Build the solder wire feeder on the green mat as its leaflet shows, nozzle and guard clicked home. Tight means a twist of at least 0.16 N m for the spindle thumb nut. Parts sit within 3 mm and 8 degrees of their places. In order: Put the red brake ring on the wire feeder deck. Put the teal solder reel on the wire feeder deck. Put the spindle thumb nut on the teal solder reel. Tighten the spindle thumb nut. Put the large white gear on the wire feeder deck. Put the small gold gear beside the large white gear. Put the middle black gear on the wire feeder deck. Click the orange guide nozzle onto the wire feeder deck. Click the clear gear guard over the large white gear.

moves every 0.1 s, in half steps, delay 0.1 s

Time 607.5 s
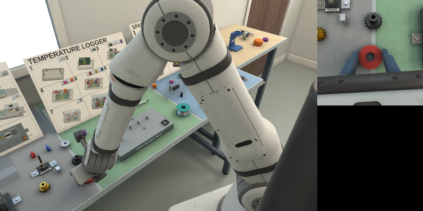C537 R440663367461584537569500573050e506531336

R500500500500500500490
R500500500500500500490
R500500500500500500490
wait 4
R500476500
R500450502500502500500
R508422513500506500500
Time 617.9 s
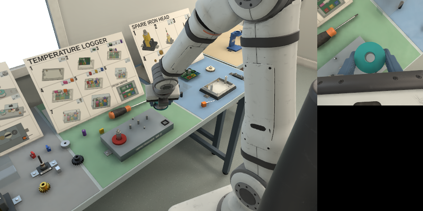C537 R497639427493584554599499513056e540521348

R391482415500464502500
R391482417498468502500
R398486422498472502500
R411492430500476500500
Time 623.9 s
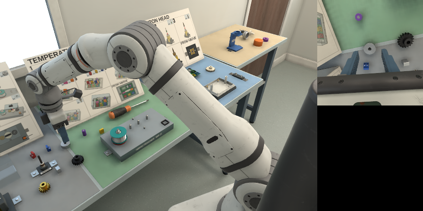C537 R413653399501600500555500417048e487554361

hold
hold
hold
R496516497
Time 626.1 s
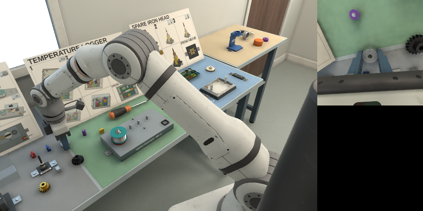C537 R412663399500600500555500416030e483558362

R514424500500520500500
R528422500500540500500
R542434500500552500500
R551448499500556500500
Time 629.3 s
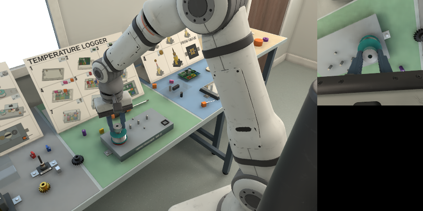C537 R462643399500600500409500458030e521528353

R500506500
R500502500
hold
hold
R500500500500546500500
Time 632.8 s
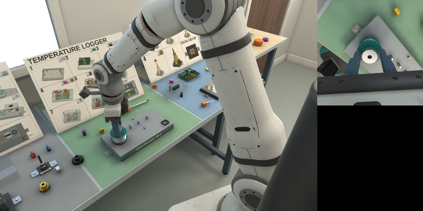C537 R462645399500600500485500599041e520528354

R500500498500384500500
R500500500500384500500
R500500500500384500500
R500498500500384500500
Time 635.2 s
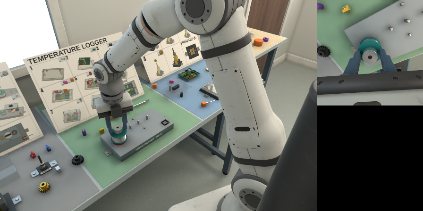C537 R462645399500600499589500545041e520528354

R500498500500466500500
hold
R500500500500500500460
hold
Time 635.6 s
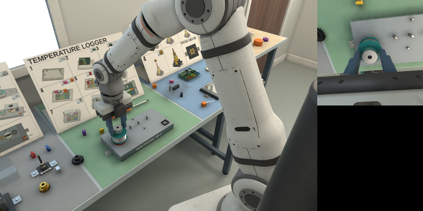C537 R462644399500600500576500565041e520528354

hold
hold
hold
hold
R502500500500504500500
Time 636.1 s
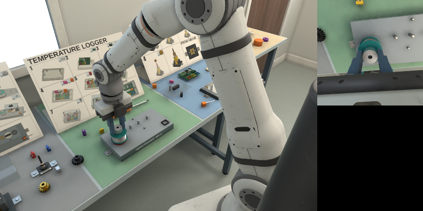C537 R462644399500600500576500565031e520528354

R502500500500538500500
R502500500500582500500
R502500500500610500500
R500500500500616500500
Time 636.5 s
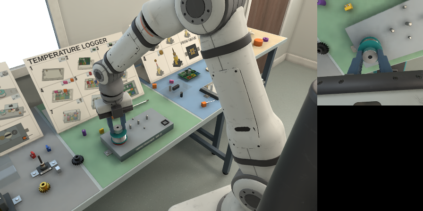C537 R462644399500600500595500532031e520528354

R500500500500616500500
R500500500500616502500
R500500500500616502500
R498500500500616502500
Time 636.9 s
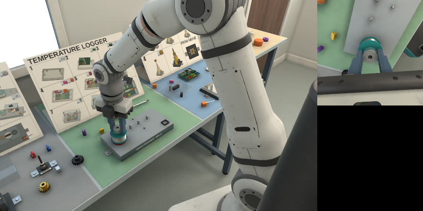C537 R462645399500600500587500451031e520528354

R498500500500616502500
R498500500500616502500
R498500502500616502500
R498500502500616500500
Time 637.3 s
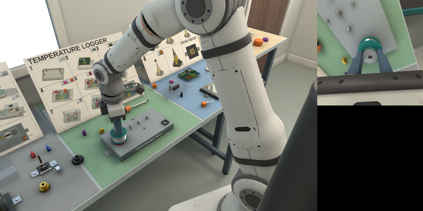C537 R463645398501600500522499403031e520528354

R498500502500616500500
R498500502502616502500
R497500504502616502500
R497500504500616500500
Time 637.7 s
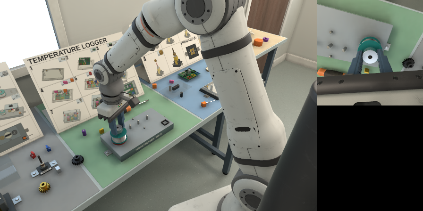C537 R462645398500600500443500418030e520528354

R497500504500616500500
R497500504502616500500
R499500504502616502500
R499500504502616502500
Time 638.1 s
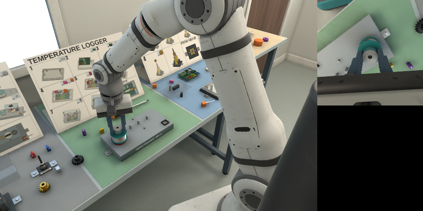C537 R462645398501600499401501488030e520528354

R499500504500616500500
R499500504500616500500
R499500504502616500500
R500500502502616500500
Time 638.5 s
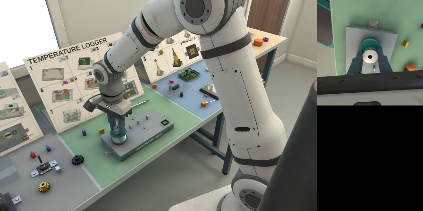C537 R462645398500600499425501566030e520528354

R500500502500616500500
R500500502500616500500
R500500502500616500500
R500500502500614500500
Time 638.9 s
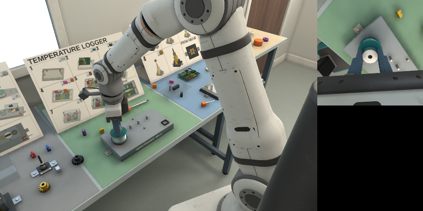C537 R462645398500600499498501600030e520528354

R500500502500580500500
R500500502500534500500
hold
hold
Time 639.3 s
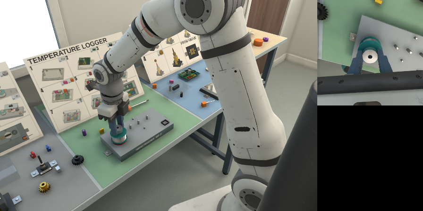C537 R462645398500600499543500590030e520528354

R500500502500500500511
hold
hold
hold
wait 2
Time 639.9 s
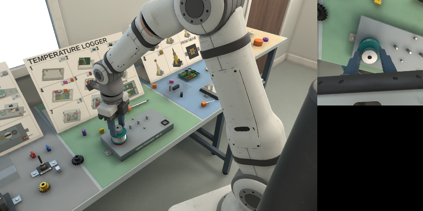C537 R462645399500600499543500590041e520529354

R502500500500482500500
R500500500500440500500
R500500500500402500500
R500500498500386500500
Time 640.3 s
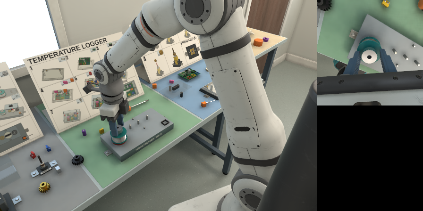C537 R462645399500600499517501599041e520529354

R500500498500384500500
R500498500500384500500
R500498500500384500500
R500500500500384500500
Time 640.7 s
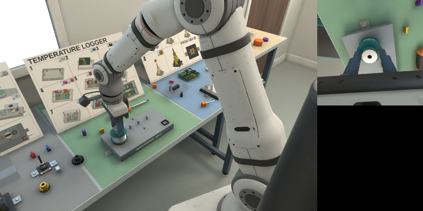C537 R462645399500600500438501578041e520528354

R500500500500384500500
R500500500500384500500
R500500500500384500500
R500500500500384500500
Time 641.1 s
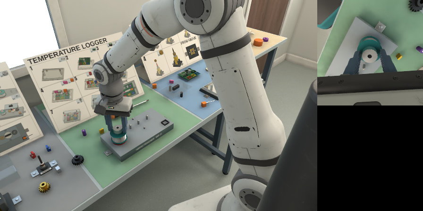C537 R462645399500600500400500506041e520528354

R500500500500384500500
R500500500500384500500
R500498500500384500500
R500498500500384500500
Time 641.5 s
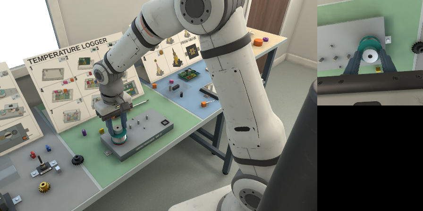C537 R462645399500600499429500430041e520528354

R500500500502386500500
R502500500502386500500
R500500500500384500500
R500500500500384498500
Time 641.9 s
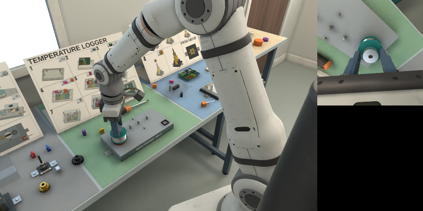C537 R462645399500600500504500400041e520528354

R500500500500384498500
R500498500500384500500
R500500500500384500500
R500500500500384500500
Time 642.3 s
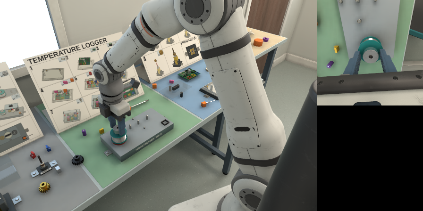C537 R462645399500600499577499436041e520529354

R500500498500384500500
R500498500500384500500
R500500500500384500500
R500500500500384500500
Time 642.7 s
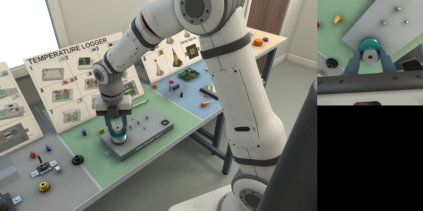C537 R462645399501600500599500515041e520528354

R502500500500402500500
R502498500500444500500
R500500500
hold
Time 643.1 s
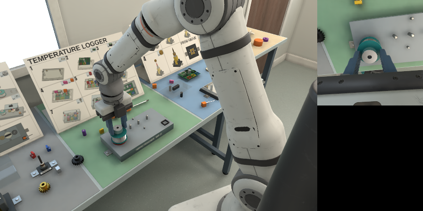C537 R462645399501600500576500565041e520528354

R500500500500502500460
hold
hold
hold
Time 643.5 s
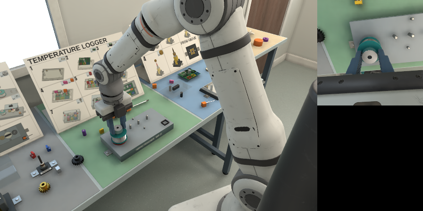C537 R462645399501600499576500565032e520529354

hold
hold
R502500500500516500500
R502500500500560500500
R502500500500598500500
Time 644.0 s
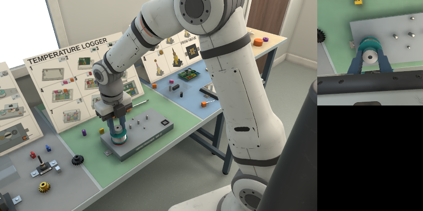C537 R462645399500600499579500562031e520529354

R500500500500614500500
R500500500500616500500
R500500500500616500500
R500500500500616500500
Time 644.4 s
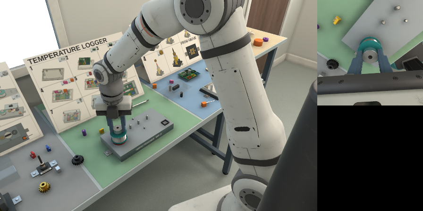C537 R462645399501600499600499491031e520529354

R500500500502616500500
R498500500502616500500
R498500500500616502500
R498500502500616502500
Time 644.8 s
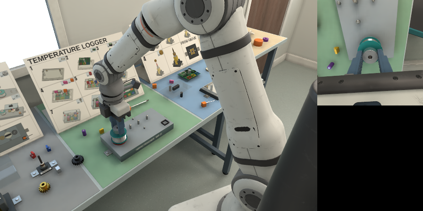C537 R462645399501600500560499420031e520528354

R498500502500616500500
R498500502500616500500
R498500502502616500500
R498500502502616500500
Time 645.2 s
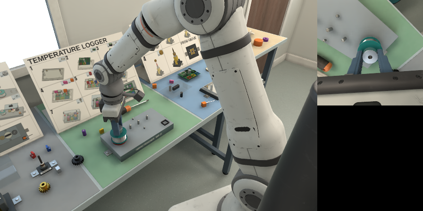C537 R463645398501600499480499402031e520528354

R497500504500616502500
R497500504500616502500
R497500504502616500500
R499500504502616500500
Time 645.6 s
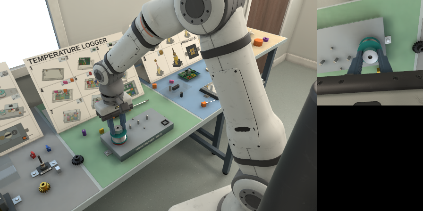C537 R462645398500600499414500449031e520528354

R499500504502616500500
R499500504502616500500
R499500504502616500500
R499500504500616500500
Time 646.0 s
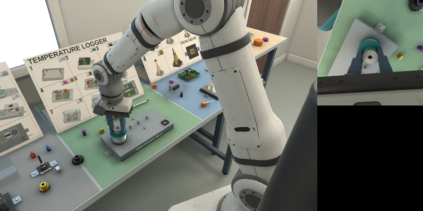C537 R462645398500600499405501530031e520528354

R501500504500616500500
R501500504502616500500
R501500504502616500500
R502500502500616500500
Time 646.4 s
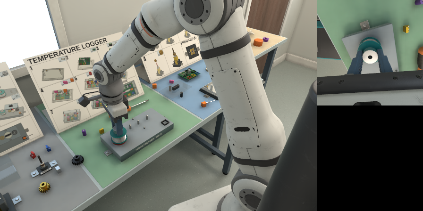C537 R462645398500600499458501591031e520529354

R502500502500616500500
R502500502500598500500
R502500502500556500500
hold
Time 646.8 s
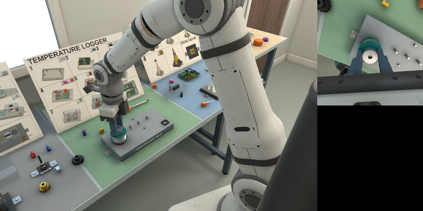C537 R462645398500600499535501593031e520529354

hold
R502500502500500500511
hold
hold
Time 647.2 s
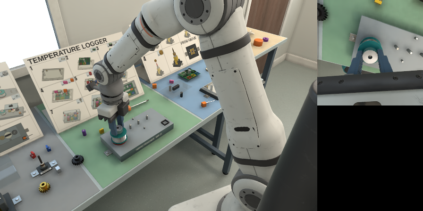C537 R462645398500600499544501590031e520529354

hold
R500500500500496500500
R500500498500462500500
R500500500500418500500
